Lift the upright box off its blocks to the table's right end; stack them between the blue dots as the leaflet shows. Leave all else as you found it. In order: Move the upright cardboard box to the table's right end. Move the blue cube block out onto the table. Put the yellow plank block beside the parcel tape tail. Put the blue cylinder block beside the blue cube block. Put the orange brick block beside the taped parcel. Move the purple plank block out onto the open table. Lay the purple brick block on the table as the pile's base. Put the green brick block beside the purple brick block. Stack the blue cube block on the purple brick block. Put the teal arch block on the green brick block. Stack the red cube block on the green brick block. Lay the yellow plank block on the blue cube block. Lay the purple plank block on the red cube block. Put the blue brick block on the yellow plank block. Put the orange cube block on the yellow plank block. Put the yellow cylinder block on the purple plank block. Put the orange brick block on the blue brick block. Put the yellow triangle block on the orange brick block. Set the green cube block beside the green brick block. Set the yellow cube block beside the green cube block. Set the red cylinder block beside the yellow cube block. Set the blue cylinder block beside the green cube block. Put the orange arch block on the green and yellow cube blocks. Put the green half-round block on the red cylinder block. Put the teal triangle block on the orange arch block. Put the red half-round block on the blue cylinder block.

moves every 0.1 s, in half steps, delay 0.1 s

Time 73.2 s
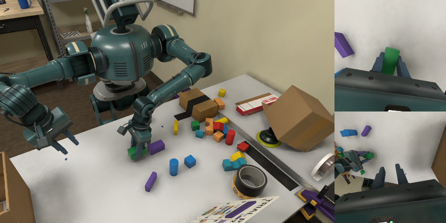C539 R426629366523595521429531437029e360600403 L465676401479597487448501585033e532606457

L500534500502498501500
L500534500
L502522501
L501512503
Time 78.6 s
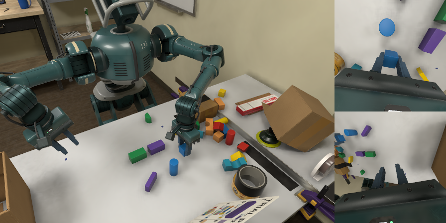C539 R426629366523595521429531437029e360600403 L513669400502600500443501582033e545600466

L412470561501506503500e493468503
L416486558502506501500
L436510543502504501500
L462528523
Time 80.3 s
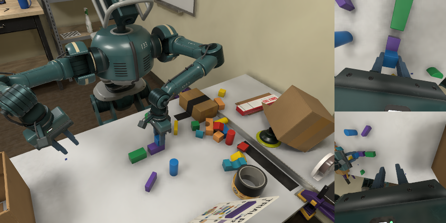C539 R426629366523595521429531437029e360600403 L489674415499600498447501585033e544600466

L500502500500500500540
L498502499499500502540
L498500499499500502540
L500500500500500500540
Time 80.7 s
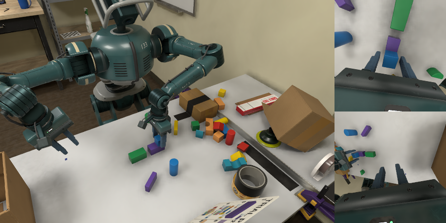C539 R426629366523595521429531437029e360600402 L489675415498600498447500585059e544600466

L500498500500500500539
hold
L500500500
hold
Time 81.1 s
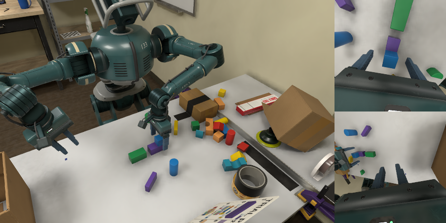C539 R426629366523595521429531437029e360600402 L489674415498600498447501585099e544600466

hold
L500486500
L502464501
L514442497500494500500e506466512
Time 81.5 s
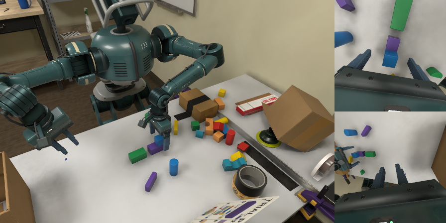C539 R426629366523595521429531437029e360600402 L489671415498600498447501585102e545599466

L538430490497484501500e519458525
L571440481493468503500e534468538
L603468471492454504500e547490547
L623492466491444506500e549504549
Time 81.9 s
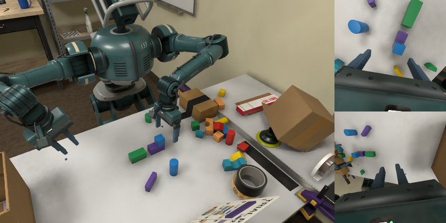C539 R426629366523595521429531437029e360600403 L503660412497600494431502572102e551593473

L630500463489440505500e546508549
L629498465488442504500e536508539
L630496463488442504500e531510536
L632498465489440505500e524512529
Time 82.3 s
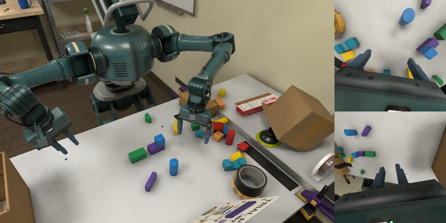C539 R426629366523595521429531437029e360600403 L527660405498599486409504542102e558594480

L632498465489440505500e516512519
L628502462489442505500e509514508
L621512462488446504500e504520498
L595528468492458502500
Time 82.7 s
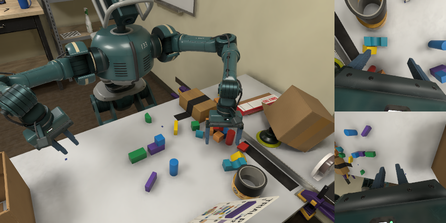C539 R426629366523595521429531437029e360600402 L554660397501598478400502500102e562597484

L556538475494476501500
L521534483497490501500
L506518492498498499500
L499504497
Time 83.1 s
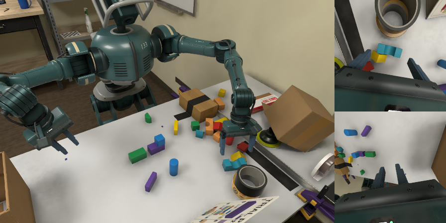C539 R426629366523595521429531437029e360600403 L565666393504597475401500484102e561602482

hold
hold
hold
L502524494
L504548488499500497500
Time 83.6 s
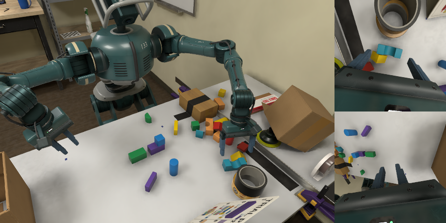C539 R426629366523595521429531437029e360600402 L564667393505597475401501485102e560604481

L503564485
L503556485498498499500
L503546485
Re500500500 L502534490e489516485
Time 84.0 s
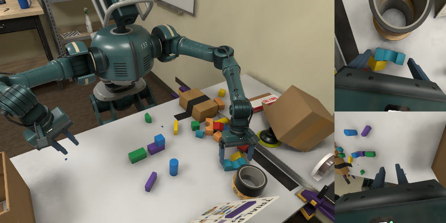C539 R426629366523595521429531437029e360600402 L565678390506597475401502484102e559609478

L501520496
hold
L500500500
hold
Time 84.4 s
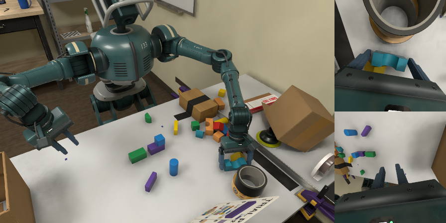C539 R426629366523595521429531437029e360600402 L565682389506597475401502484102e557611477

R500500500500500500521 L501500498500500500460
L500500500500500500460
L500500500500500500460
L500500500500500500460
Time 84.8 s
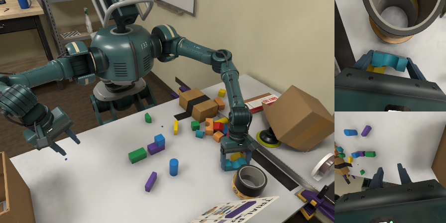C539 R426629366523595521429531437049e360600402 L565682389506597475401502484086e557611476

L500500500500500500490
L500500500500500500490
R502500501502502501500 L500496500500500500490
R514496512510510500500 L500478500
R531492526522520500500 L497456501
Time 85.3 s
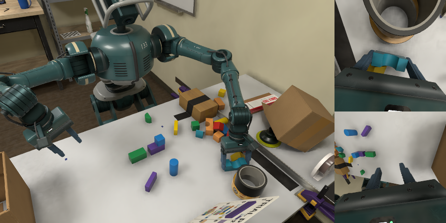C539 R426629366523595521428531438050e360600402 L565682389506597475401502484085e557611476

R548484543534532499500 L485428507497500508500
R563480553544540499500 L463410515492498522500e525456537
R571478559548544497500 L430404527484494537500
R573476560550546498500 L402408537476492552500
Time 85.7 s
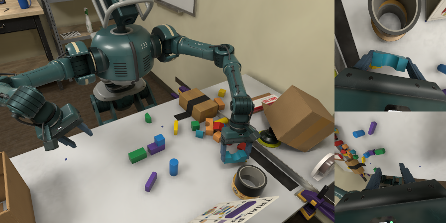C539 R437625375531587539417544467050e365600400 L560666391497596471402492483085e562603484

R576476560552548499500e508500496 L390412543473490559500
R576474560552548499500 L387410544474490562500
R575474557553548498500 L387408544476490563500
R575474554551548496500 L387408544474490562500e527518577
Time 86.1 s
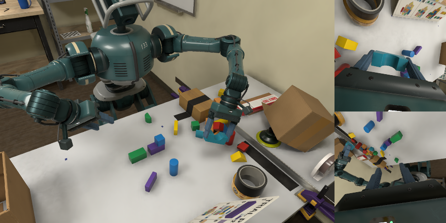C539 R452620388547569554413548514050e366601399 L538648399463580452416450481085e572604502

R576474552550548498500 L392408544474490562500e522520574
R575474554550548498500 L392406544474490562500e516520565
R576474552553550498500 L394406544474490562500
R575478550550548498500 L403412542475492558500
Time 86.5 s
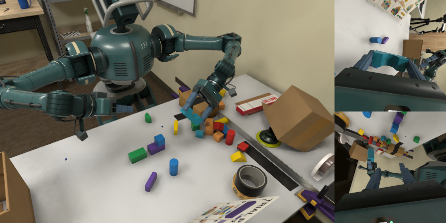C539 R466616398565551557424538553050e364602399 L518631407442552438442420487085e575606513

R579484547546544497500e503528495 L426428534480494547500
R581492549540538498500e518530488 L447448524486494534500
R569500541526524498500e527520485 L472474512492496519500
R549504527509512497500e526508487 L489490505
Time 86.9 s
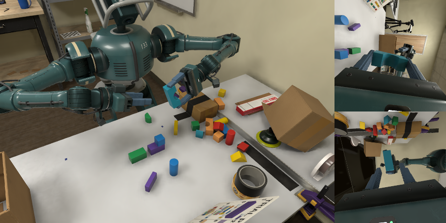C539 R483612408582533548446515583050e365607399 L502616414433521429472404498085e576610519

R527506514501504498500
hold
hold
hold
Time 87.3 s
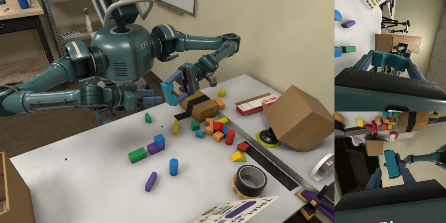C539 R489613412584530545450511586050e369607397 L501615415433518428475403499085e576609520

R520504514499498497500
R538510526498498496500
R550516532
R547516527
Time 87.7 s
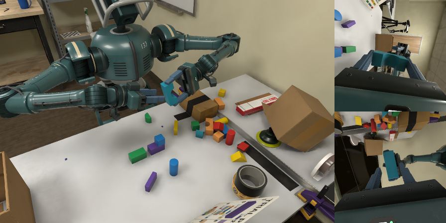C539 R493614415584529545450512585050e372608395 L501615415433518428475403499085e576609520

R538512522
R529510515
R517506507
R506502502
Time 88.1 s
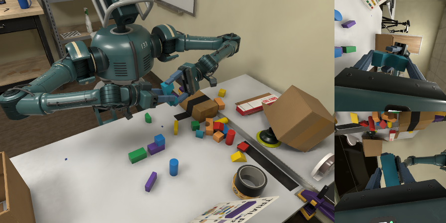C539 R501617420584529545450513585050e380607393 L501615415433518428475403499085e576609520

hold
hold
R499500502500500500460
R500500500500500500460
R500500500500500500460
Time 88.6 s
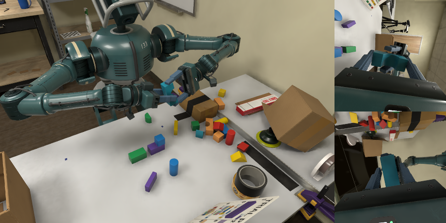C539 R502617420584529545450513585043e381607393 L501615415433518428475403499085e576609520

R500500500500500500462
hold
L500500500
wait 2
L500500500500502500514
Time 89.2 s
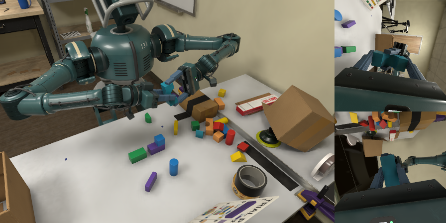C539 R502617420584529545450513586034e381607393 L501615415433518428475403499085e576609520

L500500500500502500512
hold
hold
L509498508
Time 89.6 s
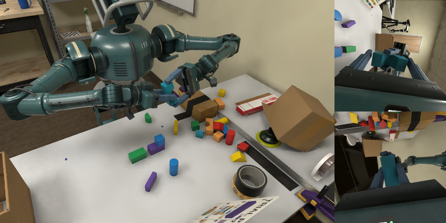C539 R502617420584529545450513585034e381607393 L501615415432518429475403499097e576610520

L523494526
L543492544502500497500
L558494557507502490500
L569506558516506480500
